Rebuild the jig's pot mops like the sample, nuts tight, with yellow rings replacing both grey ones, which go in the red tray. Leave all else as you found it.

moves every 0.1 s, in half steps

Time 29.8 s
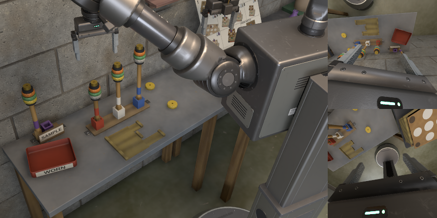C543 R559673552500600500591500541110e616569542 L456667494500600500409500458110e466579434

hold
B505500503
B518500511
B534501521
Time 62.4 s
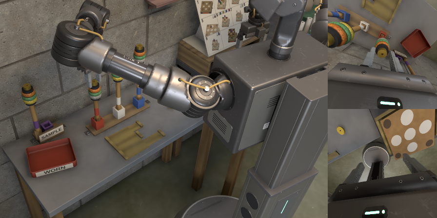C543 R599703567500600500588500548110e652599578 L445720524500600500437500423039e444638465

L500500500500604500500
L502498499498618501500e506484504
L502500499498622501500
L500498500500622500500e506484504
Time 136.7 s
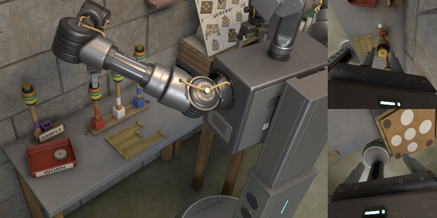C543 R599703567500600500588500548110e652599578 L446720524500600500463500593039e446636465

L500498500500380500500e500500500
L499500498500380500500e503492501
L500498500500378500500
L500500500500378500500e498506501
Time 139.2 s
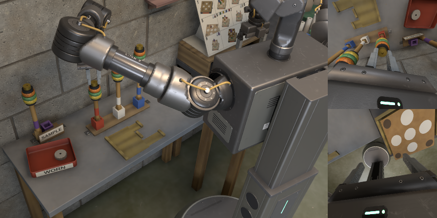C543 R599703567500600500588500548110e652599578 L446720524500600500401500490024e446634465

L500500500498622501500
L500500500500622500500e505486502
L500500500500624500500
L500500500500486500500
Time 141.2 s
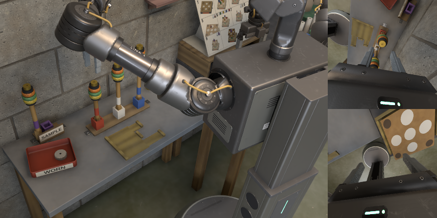C543 R599703567500600500588500548110e652599578 L446701524500600501426500568046e450624463

L514428511498540501500e539438509
L528446523498540501500e536452521
L541466534498538501500e529468531
L554484548500540500500e527478543
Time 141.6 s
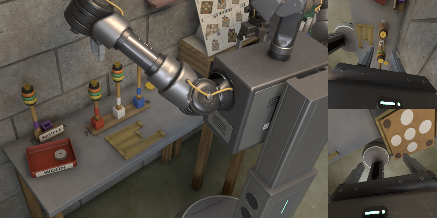C543 R599703567500600500588500548110e652599578 L452691529500600500448500585046e457614467

L562496556500540500500e526484550
L567502558500540500500e528488553
L568500560500540500500e529488555
L568498560500540500500e531490556
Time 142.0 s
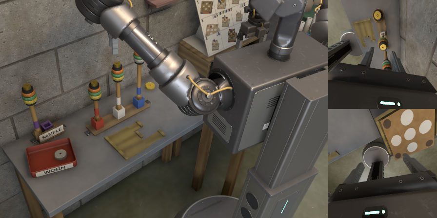C543 R599703567500600500588500548110e652599578 L465691541500600500474500596046e463611478

L567498558500538500500e536490556
L567500558502538499500e538492556
L567500558501540497500e536498556
L564500557500538500500e536502556
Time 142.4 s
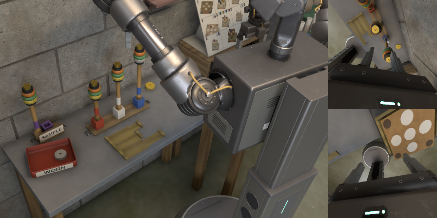C543 R599703567500600500588500548110e652599578 L478691553500600500501500600046e471609489

L561500554500536500500e539500553
L546500541500528500500
L532500528502518499500
L514500511502508499500
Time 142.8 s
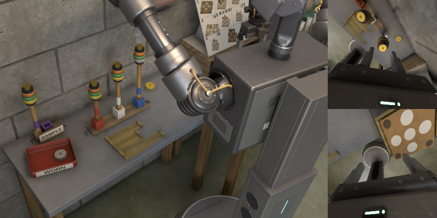C543 R599703567500600500588500548110e652599578 L487691560500600500518500598046e477609498

L503500503
hold
L500500500500500500500
hold
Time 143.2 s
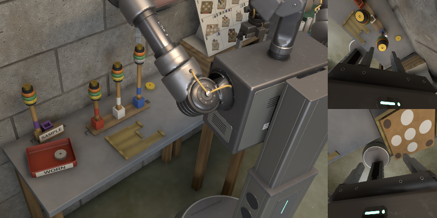C543 R599703567500600500588500548110e652599578 L487691561500600500519500598046e477609498

L502502499500506500500
L499508498500514500500
L499514498500524500500
L498520501500530500500
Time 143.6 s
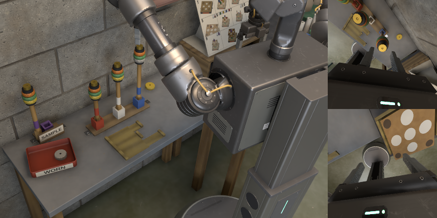C543 R599703567500600500588500548110e652599578 L487693560500600500530500595046e477610499

L500522500500534500500
L500522500500536500500
L500520500500536500500
L500520500500536500500e494514507
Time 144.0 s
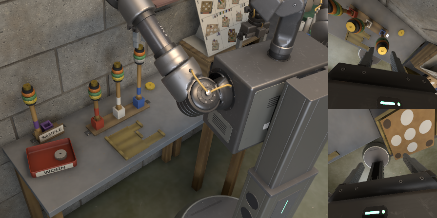C543 R599703567500600500588500548110e652599578 L487697561500600500552500585046e476611499

L500520500500534500500e490518507
L500518500500530500500
L500514500500524500500
hold
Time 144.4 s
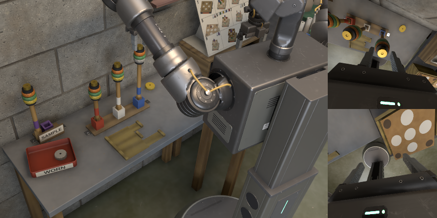C543 R599703567500600500588500548110e652599578 L487701561500600500568500574046e475614500

hold
hold
L500498500500500500460
L500500500500500500460
L500500500500500500460
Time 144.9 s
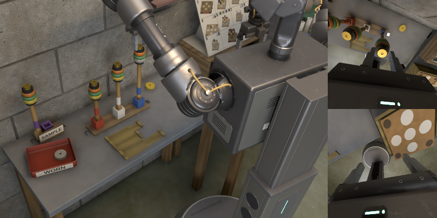C543 R599703567500600500588500548110e652599578 L487701561500600500568500573032e475614500

L500500500500500500468
hold
hold
L500500500500480500500
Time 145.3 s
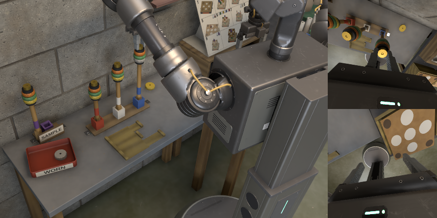C543 R599703567500600500588500548110e652599578 L487701561500600500568500574025e475614501

L500500500500442500500
L500500500500410500500
L500500500500398500500
L500500500500394500500
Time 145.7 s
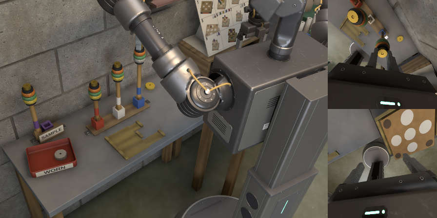C543 R599703567500600500588500548110e652599578 L487701561500600500514500599025e473617501

L500500500500392500500e494508501
L500500500500392500500e501496497
L502500499500394500500
L502500499500394500500e501498497
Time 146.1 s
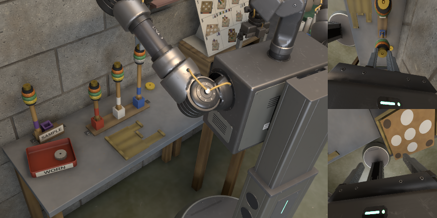C543 R599703567500600500588500548110e652599578 L487701561500600500443500582025e472618502

L500500500500394500500e501496497
L500500500500394500500
L500500500500392500500e499498498
L499500498500392500500
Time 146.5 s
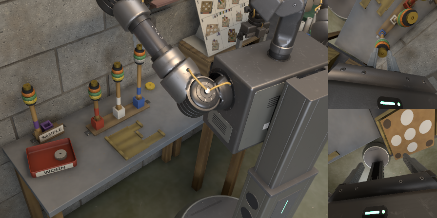C543 R599703567500600500588500548110e652599578 L487701561500600500403500523025e472618502

L499500498500394500500e497504499
L500500500500394500500e498500496
L500500500500394500500
L500500500501412502515e498502501
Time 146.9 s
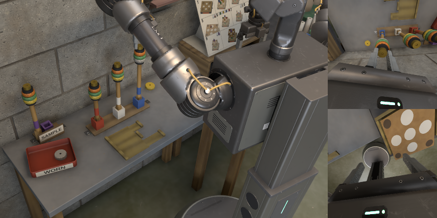C543 R599703567500600500588500548110e652599578 L487701561500600500412500452025e472618502

L500500500500450500500
hold
L500500500500498500500
hold
hold
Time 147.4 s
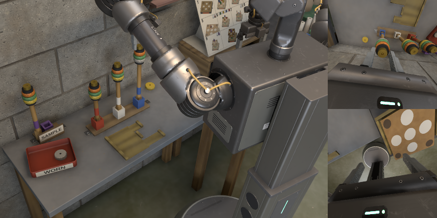C543 R599703567500600500588500548110e652599578 L487701561500600500419500441040e472619502

hold
hold
L499500498500546500500
L499500498500592500500
L502500499500618500500e515478495
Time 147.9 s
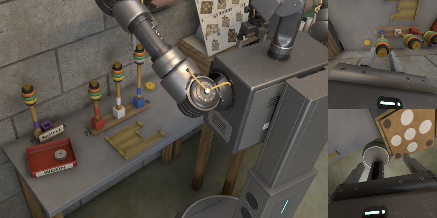C543 R599703567500600500588500548110e652599578 L487701560500600500406500467040e472618501

L502498499500618500500
L502498499500618500500
L500498500500618500500
L500500500500620500500e505494502
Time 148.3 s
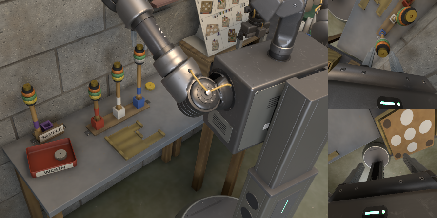C543 R599703567500600500588500548110e652599578 L487701560500600500412500547040e475614500

L500500500500618500500
L500500500500618500500e498502501
L500500500500618500500
L500500500500618500500e496506502
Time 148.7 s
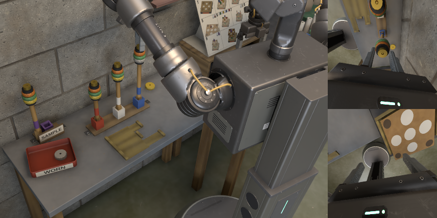C543 R599703567500600500588500548110e652599578 L487701560500600500473500596040e475614500

L500500500501618502500
L500500500501618502500e498504501
L500500500500618500500
L500500500500618500500e500500500
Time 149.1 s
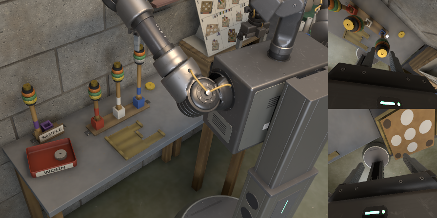C543 R599703567500600500588500548110e652599578 L487701561500600500553500585040e475614500

L500498500500618500500e502496499
L500498500500620500500e498502501
L500500500498620501500e499502503
L500500500500620500500
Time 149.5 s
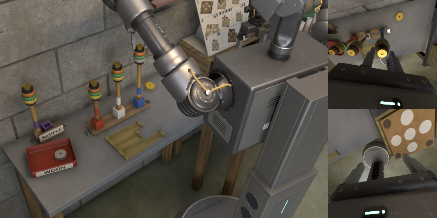C543 R599703567500600500588500548110e652599578 L487701561500600500598500520040e475614501

L500500500500620500500e500500500
L500500500500618500500
L499500498500618500500e496506502
L500498500500618500500
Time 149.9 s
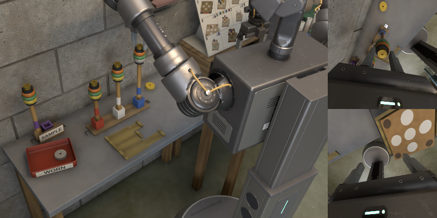C543 R599703567500600500588500548110e652599578 L487701561500600500581500442040e475613501

L499500498500618500500e496504502
L502500499500620500500
L502500499500618500500
L500500500500620500500
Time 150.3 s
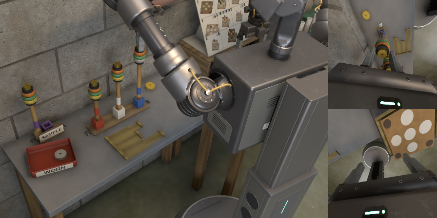C543 R599703567500600500588500548110e652599578 L487701561500600500513500401040e476612500

L500500500500610500500
L500500500498574501500
L500498500500532500500
L500500500500506500500
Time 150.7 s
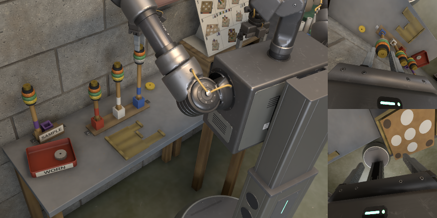C543 R599703567500600500588500548110e652599578 L487701561500600500461500408040e478610500

L499500498500500500460
hold
hold
hold
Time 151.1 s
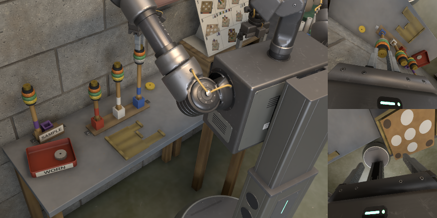C543 R599703567500600500588500548110e652599578 L487701560500600500460500408025e478610500

L500500500500492500500
L500500500500454500500
L500500500500412500500
L500500500500388500500
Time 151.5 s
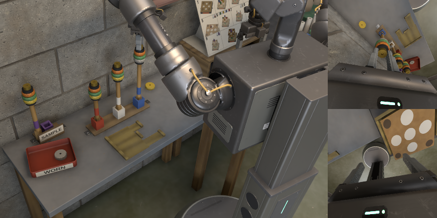C543 R599703567500600500588500548110e652599578 L487701561500600500488500401024e477612500

L500500500500380500500
L500500500500382500500
L500500500500382500500
L500500500501382502500
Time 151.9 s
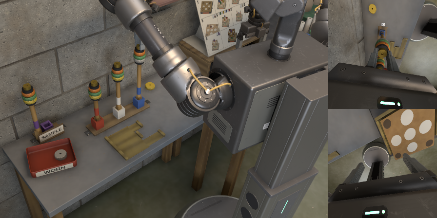C543 R599703567500600500588500548110e652599578 L487701561500600500565499424024e473616501

L500500500501380502500e489514500
L500500500503380501500e499500498
L500500500502382499500
L500500500501382502500e501498497
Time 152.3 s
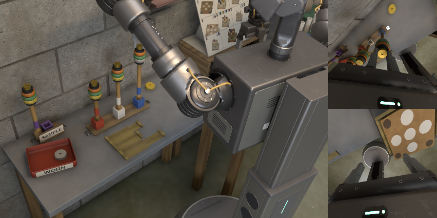C543 R599703567500600500588500548110e652599578 L487701561500600500600500496024e472618501

L500500500500382500500e502498499
L500500500500382500500e502498499
L500500500500382500500e502498499
L500500500500382500500
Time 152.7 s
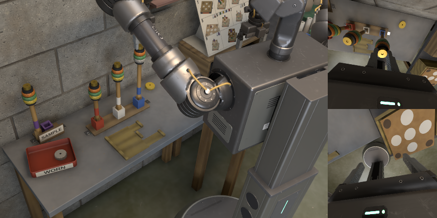C543 R599703567500600500588500548110e652599578 L487701561500600500571500570024e472618501

L500500500500382500500e502496499
L500500500500380500500
L502500499500382500500e502496499
L502500499500382500500e502498499
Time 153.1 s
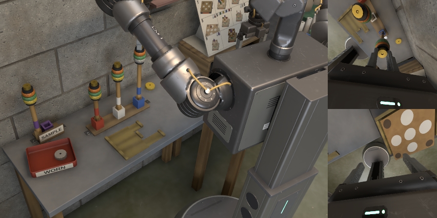C543 R599703567500600500588500548110e652599578 L487701561500600500497500600024e472618501

L500500500500380500500e502498499
L500500500500380500500e502498499
L500502500500382500500
L500502500500382500500e500498500
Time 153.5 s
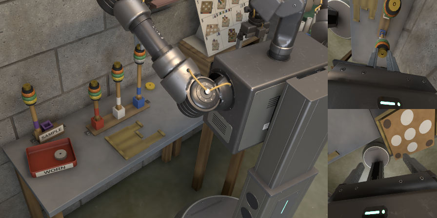C543 R599703567500600500588500548110e652599578 L487701561500600500425500566024e472618501

L500502500500380500500
L500502500500382500500e498502501
L500502500500380500500e501498497
L500502500500380500500
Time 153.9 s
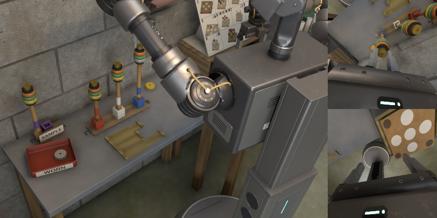C543 R599703567500600500588500548110e652599578 L487700561500600500400500491024e472617501

L500502500500388500515
L500502500500426500500
hold
hold
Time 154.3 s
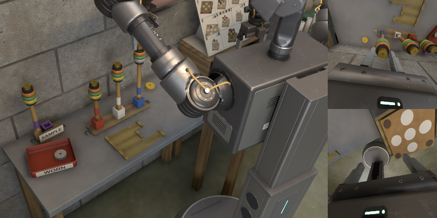C543 R598703567500600500588500548110e652599578 L487701561500600499419500441039e471620502

hold
hold
L500498500500546500500e507486495
L498500501500590500500
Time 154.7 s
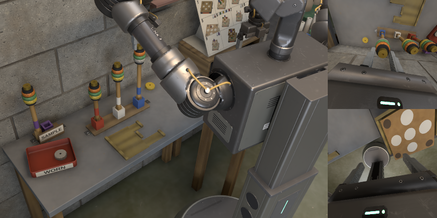C543 R599703567500600500588500548110e652599578 L487701561500600500414500449039e471619502

L499498498500618500500
L501500497500618500500e513480494
L500498500500618500500
L500500500500618500500
